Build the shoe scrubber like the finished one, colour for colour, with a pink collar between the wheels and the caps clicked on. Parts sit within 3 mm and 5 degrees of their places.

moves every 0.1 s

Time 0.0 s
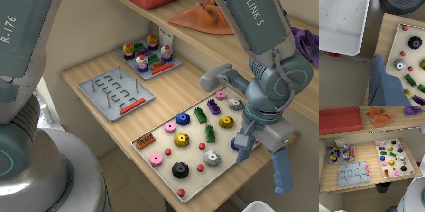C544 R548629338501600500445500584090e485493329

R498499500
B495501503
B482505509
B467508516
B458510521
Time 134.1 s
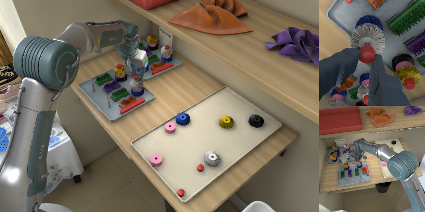C544 R474679482504594533406492534020e438588377

R500509499
R499508499
R500507499
R500506500
R500508500
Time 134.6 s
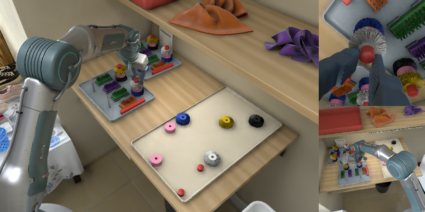C544 R475682482504594533406492534020e438589378

R500510500
R500512501
R500513501
hold
hold
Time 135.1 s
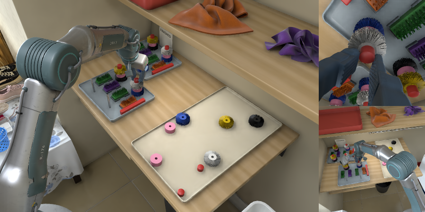C544 R474683482504594533406492534020e438589378

R500504499
R500498498500500500500
R500497498
hold
hold
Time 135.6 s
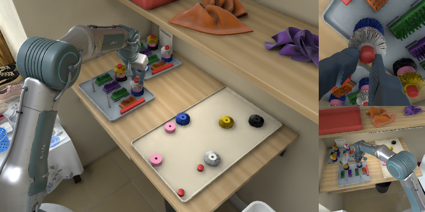C544 R474683482504594533406492534020e438589378

R500496498500500499510
R500496498500500499508
hold
hold
R500498499
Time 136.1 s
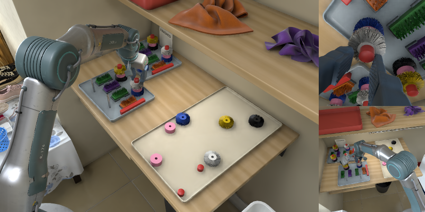C544 R474682482505594533406493534028e438588377

hold
R499494499
R499485499
R506478493
R519476483501499500500
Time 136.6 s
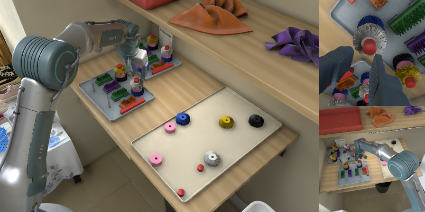C544 R476676480505594533406493534028e438587376

R533483472502499499535
R542496465503498498500
R547506462503497498500
R549508462503497498500
R551507464504497497500
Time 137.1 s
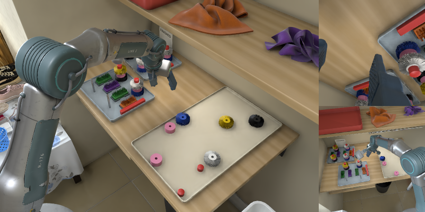C544 R497675464506592538405494529064e445582364

R551508466504497497500
R553508468504497497500
R554508470505497497500
R555507472505497497500
R556506474505497497500
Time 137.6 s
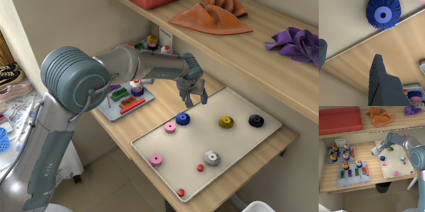C544 R529681445508588547403497522063e458584357

R557507476504497497500
R558507479504498497500
R558506482505498497500
R558506483505497497500
R559506484505497498500
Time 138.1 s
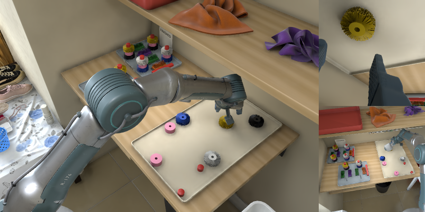C544 R561685434508583555401499516063e476596354

R559506485504498498500
R554506486504499498500
R546505488503499498500
R534503491502499498500
R522501494
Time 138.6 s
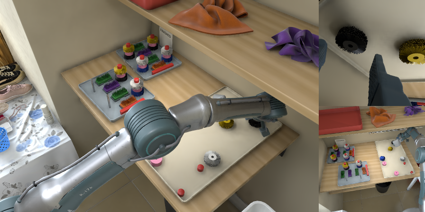C544 R584688428508580559401500513063e494616351

R511499497501500499500
hold
hold
hold
hold
hold
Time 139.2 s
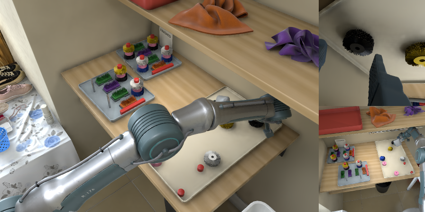C544 R588688427508580560401501513063e496619351

R497499501
hold
hold
hold
R499508508
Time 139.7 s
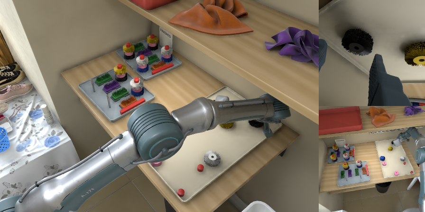C544 R587688428508580560401501513063e496619351

R500517515
R501520516
R501515512
R500510508
R500507506
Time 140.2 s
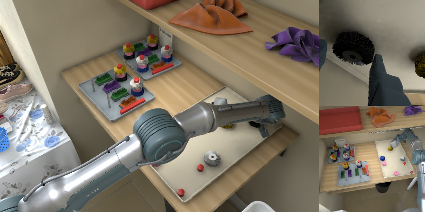C544 R588697435508580559401501513063e498628355

R500503503
R499501501
hold
hold
hold
R498498500500500500481
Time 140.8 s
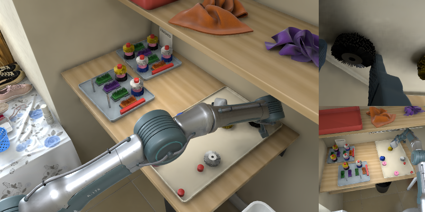C544 R589698435508580560401501513063e499629356

hold
hold
hold
hold
hold
R496490500
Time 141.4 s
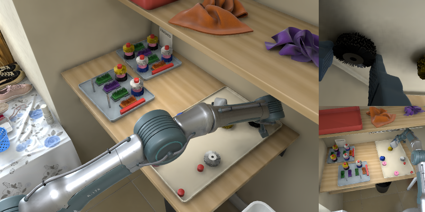C544 R589698435508580560401501513054e499629356

R491481502
R473475507
R454477513500501500500
R442480517500503499500
R439486517500504500500
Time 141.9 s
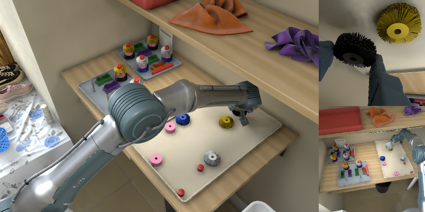C544 R569688442511579560401502516054e486608357

R439490517499504501500
R439492518499505501500
R439491518500505501500
R438490517500505500500
R439490517500506500500
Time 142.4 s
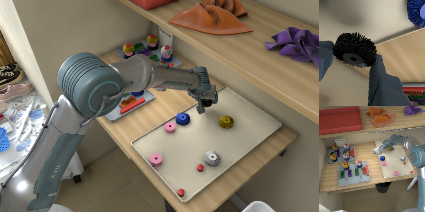C544 R536683452517579558404502527054e464588358

R439491518500506501500
R440491518500506501500
R440491517500507501500
R439490517500507500500
R439490517500506500500
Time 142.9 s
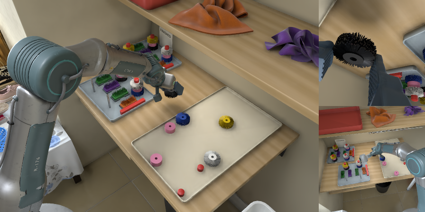C544 R507679461524579556407501538054e444579359

R440490517500506501500
R440491517500507501500
R440491517500507501500
R439490517501507500500
R440490516501506500500
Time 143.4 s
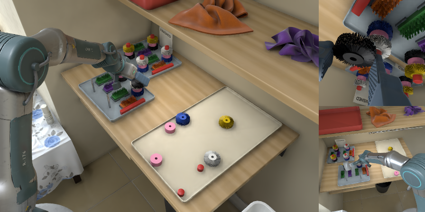C544 R474675472530579553413501549054e428575360

R440491516501506501500
R440491517500506501500
R440491517500505501500
R440492517500504501500
R441495516501503500500
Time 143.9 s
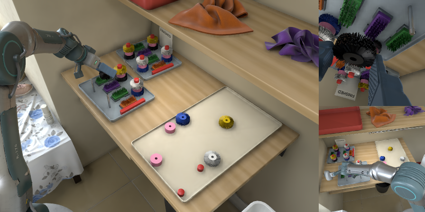C544 R439671483535580549419500558054e415576365

R448501514
R458507511
R475511506
R489511502500500501500
R497506500
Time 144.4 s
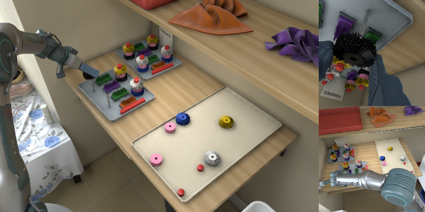C544 R423676487536580549419500559054e408580371

hold
R500499498
hold
hold
R501502498
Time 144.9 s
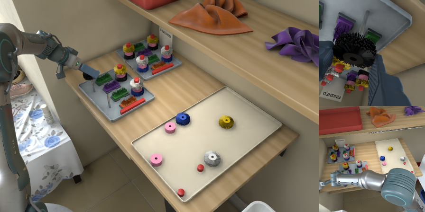C544 R423676487535580549419500559054e408580372

R501506497
R501509498
R500510498
R500514499
R500520499
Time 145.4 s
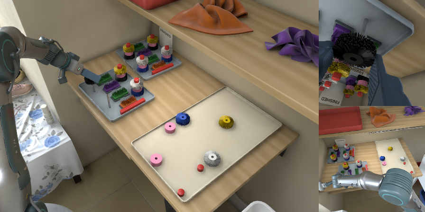C544 R423682487535580549419500559054e408582374

R500526499
R500528498
R499523498
R499517498
R500511499
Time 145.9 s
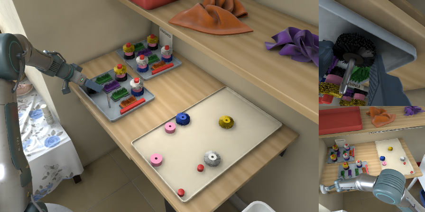C544 R423696487535580549419500559054e407586380

R500507499
hold
hold
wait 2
R501498498
hold
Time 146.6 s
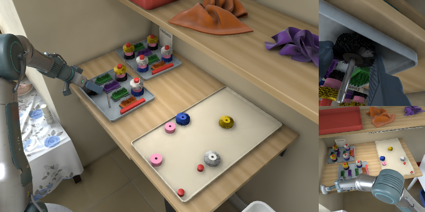C544 R423697487535580549419500559054e407587381

R501498498
hold
hold
R501498498500500500510
R500498498500500500507
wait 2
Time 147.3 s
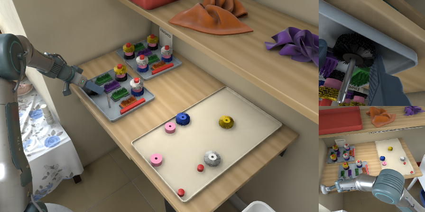C544 R423697487535580549419499559063e407587380

hold
hold
R500494499
R500485499
R500470499
R500453499
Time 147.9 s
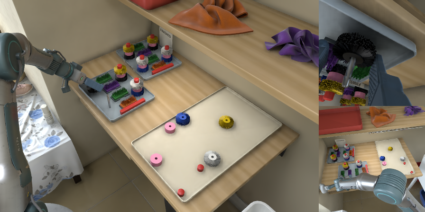C544 R423691487535580549419499559061e407585378

R506446494500499501500
R518451485498498502500
R534469473495496502488
R547491464493493504500
R549507462491491505500
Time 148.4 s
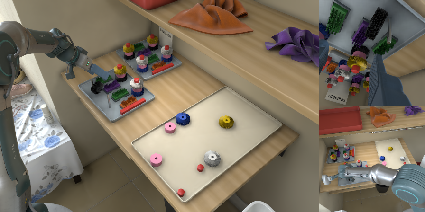C544 R436672477528584547415499553058e414575362

R549513461490490505500
R548513461489489505500
R549512460488488505500
R549512460487488504500
R549512460486488504500
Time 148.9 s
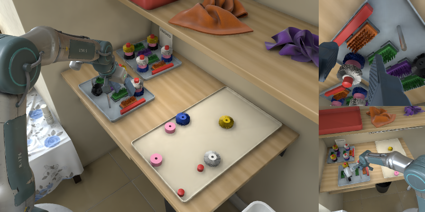C544 R463680456512594533406499535049e427573356

R549512459486488503500
R550512459486488502500
R550512459487488502500
R550512459487489501500
R548511462488490500500
